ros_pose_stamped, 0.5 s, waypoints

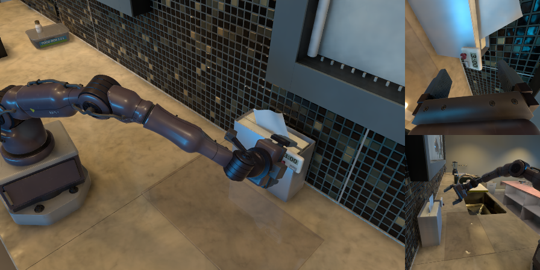R 427 490 208, -14 85 -50, -8 50 86, 94. Camera 798 9 772, -63 43 -64, 57 82 0
pose: {position: {x: 0.4267, y: 0.4897, z: 0.2077}, orientation: {x: 0.072, y: -0.864, z: -0.496, w: 0.040}}
gripper: {position: 0.0940}

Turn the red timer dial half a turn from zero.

pose: {position: {x: 0.4297, y: 0.4764, z: 0.2168}, orientation: {x: 0.073, y: -0.865, z: -0.495, w: 0.042}}
